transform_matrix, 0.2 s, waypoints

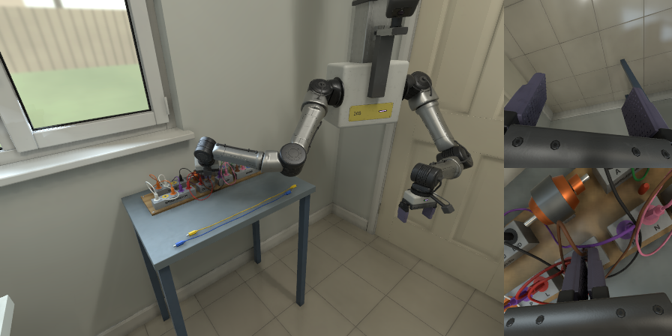R 129 -759 885, -53 -7 -85, -6 100 -4, 5. L 448 9 765, 0 0 -100, 0 -100 0, 94. Base. Camera 1133 -692 1371, -90 12 -43, 15 99 -5
right matrix: -0.847 -0.056 -0.528 0.129 -0.025 0.997 -0.066 -0.759 0.531 -0.043 -0.846 0.885; gripper: 0.005
left matrix: 1.000 0.000 0.000 0.448 0.000 -1.000 0.000 0.009 0.000 0.000 -1.000 0.765; gripper: 0.094
base: 0.000 0.000 0.000

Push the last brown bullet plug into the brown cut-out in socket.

right matrix: -0.847 -0.058 -0.529 0.133 -0.026 0.997 -0.067 -0.760 0.531 -0.043 -0.846 0.885; gripper: 0.000
left matrix: 1.000 0.000 0.000 0.449 0.000 -1.000 0.000 0.008 0.000 0.000 -1.000 0.765
